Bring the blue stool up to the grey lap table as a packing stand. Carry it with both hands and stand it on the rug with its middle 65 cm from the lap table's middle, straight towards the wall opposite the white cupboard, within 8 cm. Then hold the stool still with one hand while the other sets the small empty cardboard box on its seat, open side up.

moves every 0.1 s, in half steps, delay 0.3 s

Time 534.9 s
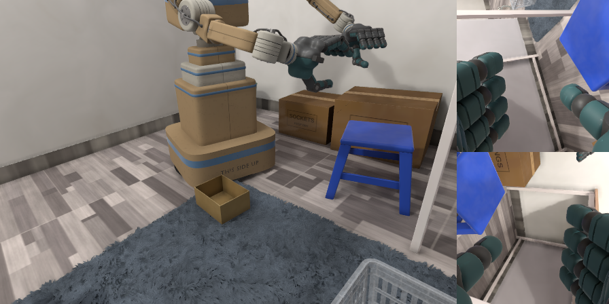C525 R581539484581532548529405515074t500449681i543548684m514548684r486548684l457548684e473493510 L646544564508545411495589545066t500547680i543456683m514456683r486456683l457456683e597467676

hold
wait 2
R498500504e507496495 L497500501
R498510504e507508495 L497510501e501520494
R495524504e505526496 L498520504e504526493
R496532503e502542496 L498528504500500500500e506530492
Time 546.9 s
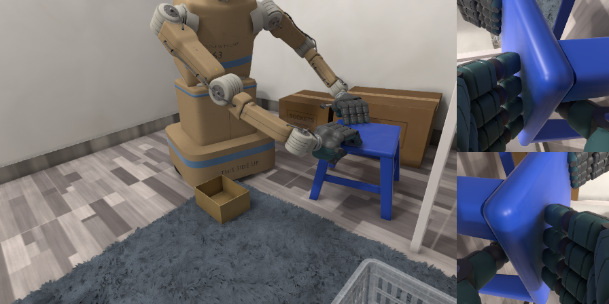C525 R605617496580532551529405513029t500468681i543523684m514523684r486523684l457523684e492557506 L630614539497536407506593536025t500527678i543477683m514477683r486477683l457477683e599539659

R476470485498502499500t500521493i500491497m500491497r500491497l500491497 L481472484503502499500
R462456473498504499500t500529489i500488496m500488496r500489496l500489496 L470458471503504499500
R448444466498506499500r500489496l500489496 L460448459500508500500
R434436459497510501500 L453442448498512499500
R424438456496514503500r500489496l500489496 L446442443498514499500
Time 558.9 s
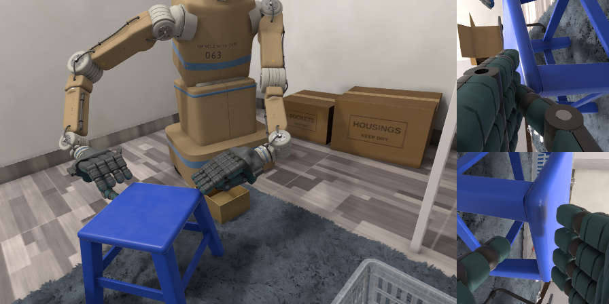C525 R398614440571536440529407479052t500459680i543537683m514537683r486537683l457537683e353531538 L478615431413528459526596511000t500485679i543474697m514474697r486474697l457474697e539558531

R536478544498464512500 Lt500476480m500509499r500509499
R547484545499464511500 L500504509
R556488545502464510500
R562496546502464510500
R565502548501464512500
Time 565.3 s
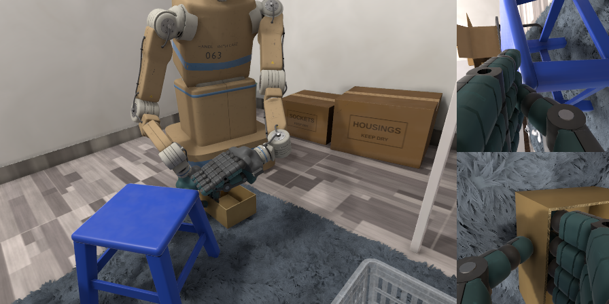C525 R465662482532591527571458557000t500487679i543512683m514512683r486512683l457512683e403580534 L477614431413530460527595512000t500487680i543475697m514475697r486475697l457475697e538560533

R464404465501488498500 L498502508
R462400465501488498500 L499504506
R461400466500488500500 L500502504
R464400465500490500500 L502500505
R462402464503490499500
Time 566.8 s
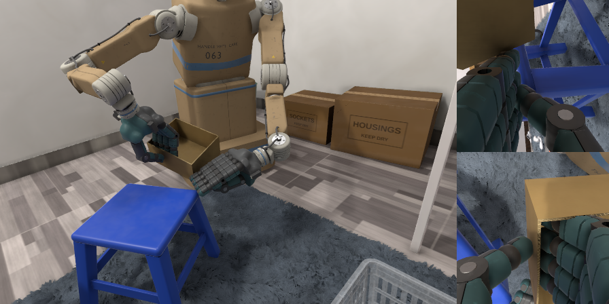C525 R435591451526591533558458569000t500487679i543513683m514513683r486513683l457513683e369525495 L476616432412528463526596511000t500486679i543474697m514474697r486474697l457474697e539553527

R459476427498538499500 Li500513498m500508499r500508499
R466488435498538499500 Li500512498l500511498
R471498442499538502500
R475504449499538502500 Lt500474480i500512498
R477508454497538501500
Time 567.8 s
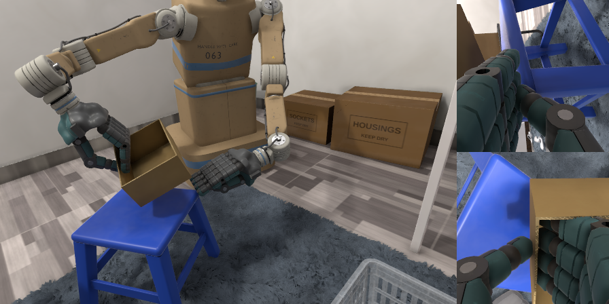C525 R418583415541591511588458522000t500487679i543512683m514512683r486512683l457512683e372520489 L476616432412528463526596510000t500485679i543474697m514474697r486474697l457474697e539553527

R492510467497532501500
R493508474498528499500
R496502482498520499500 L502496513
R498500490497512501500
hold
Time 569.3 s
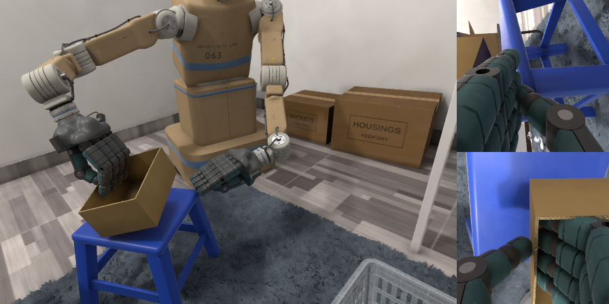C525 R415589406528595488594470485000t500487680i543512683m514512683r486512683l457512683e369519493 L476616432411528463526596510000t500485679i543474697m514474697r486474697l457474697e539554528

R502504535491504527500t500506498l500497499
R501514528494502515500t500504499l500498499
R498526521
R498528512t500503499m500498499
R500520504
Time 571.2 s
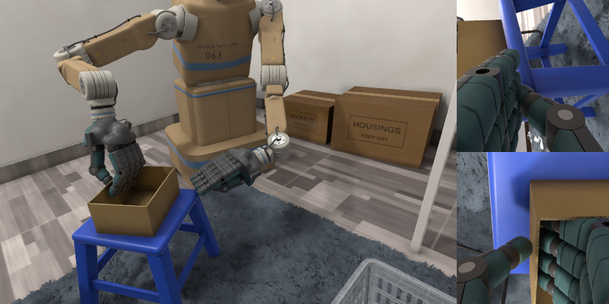C525 R415597414504597478598492483002t500485680i543513683m514513683r486513683l457513683e367523498 L476616432412528463526596510000t500485679i543474697m514474697r486474697l457474697e539554528

Rt500483500i500515500m500515500r500515500l500515500
Rt500483500i500514500m500514500r500514500l500514500
hold
Rt500492500i500505500m500505500r500505500l500505500
hold
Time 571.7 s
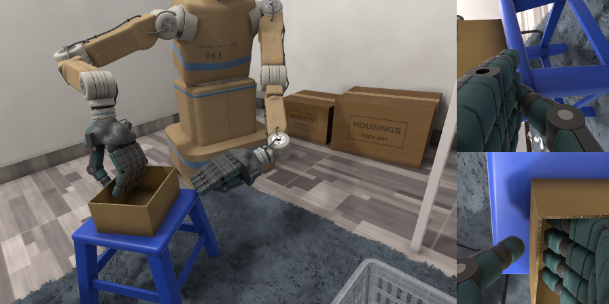C525 R416597414504597478598492483032t500471680i543529683m514529683r486529683l457529683e366523498 L476616432412528463526596510000t500485679i543474697m514474697r486474697l457474697e539554528

hold
hold
hold
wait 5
R497490501
R498486499499500502500
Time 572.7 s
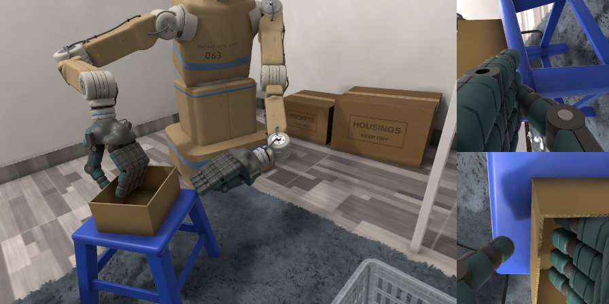C525 R415597414504597478598492483044t500463680i543534683m514534683r486534683l457534683e366523498 L476616432412528463526596510000t500485679i543474697m514474697r486474697l457474697e539554528

R498478499
R499468497501502503500
R497456496502502505500
R498446495503502506500
R502434496506502510500
R505422494509504514500
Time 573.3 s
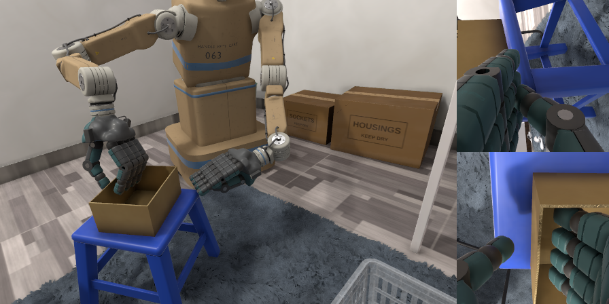C525 R415592413502598478598494483044t500463680i543534683m514534683r486534683l457534683e367519496 L476616432412528463526596510000t500485679i543474697m514474697r486474697l457474697e539554528

R513420489
R518424482502500501500
R521434482499500497500
R519446485499500497500
R512462490501500498500 L502494510
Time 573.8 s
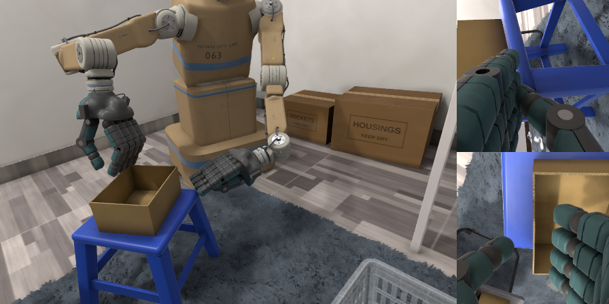C525 R417575411494598483598502481044t500463680i543534683m514534683r486534683l457534683e372516488 L476616432412528463526596510000t500485679i543474697m514474697r486474697l457474697e539554528

R507476495 L503488511
R503488499 L510476512
R501492503498500499500 L520462513
L535452518m500509499r500509499
L552454525
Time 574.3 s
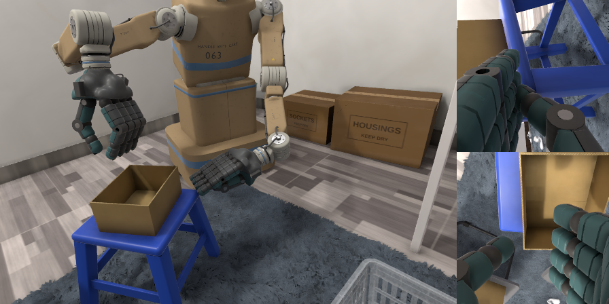C525 R421565407496599484598501481044t500463680i543534683m514534683r486534683l457534683e376516484 L476615432412529463527596511000t500485679i543474697m514474697r486474697l457474697e539559532

L563460531
L567466532499500502500m500508499r500508499
L558472528
L548478520
L533482515
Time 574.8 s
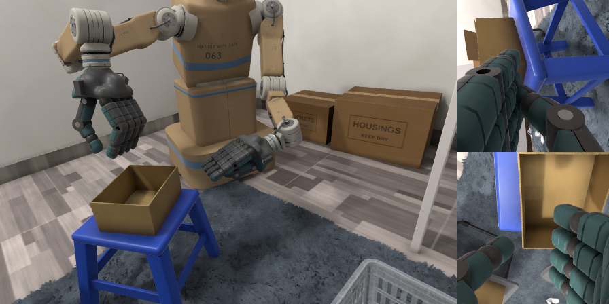C525 R421564407497599483598500481044t500463680i543534683m514534683r486534683l457534683e375515484 L489605438412530463528595511000t500486679i543474697m514474697r486474697l457474697e543570545

L521488511
hold
hold
hold
hold
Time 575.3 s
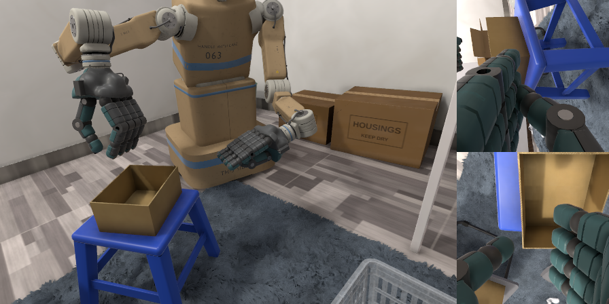C525 R421564407497599483598500481044t500463680i543534683m514534683r486534683l457534683e375515484 L499601442412529463527596511000t500486679i543474697m514474697r486474697l457474697e547573549

hold
L502498501
hold
hold
hold
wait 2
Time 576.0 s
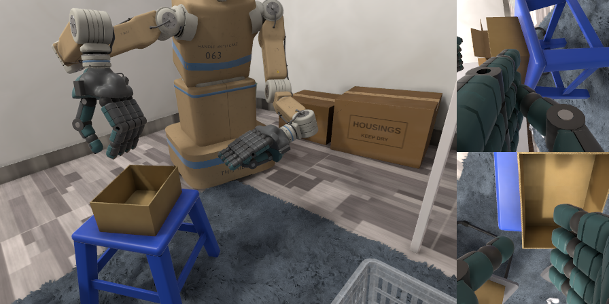C525 R421564407497599483598500481044t500463680i543534683m514534683r486534683l457534683e375515484 L499602442412529463527596511000t500486679i543474697m514474697r486474697l457474697e547572548

hold
hold
hold
hold
hold
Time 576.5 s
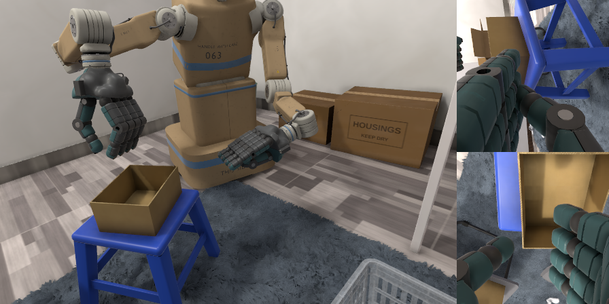C525 R421564407497599483598500481044t500463680i543534683m514534683r486534683l457534683e375515484 L499602442412529463527596511000t500486679i543474697m514474697r486474697l457474697e547573548

hold
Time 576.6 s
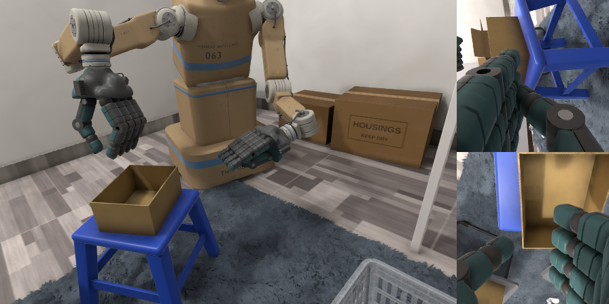C525 R421564407497599483598500481044t500463680i543534683m514534683r486534683l457534683e375515484 L499602442412529463527596511000t500486679i543474697m514474697r486474697l457474697e547573548

hold
hold
hold
hold
hold
hold
Lm500507499
hold
Lr500507499
done
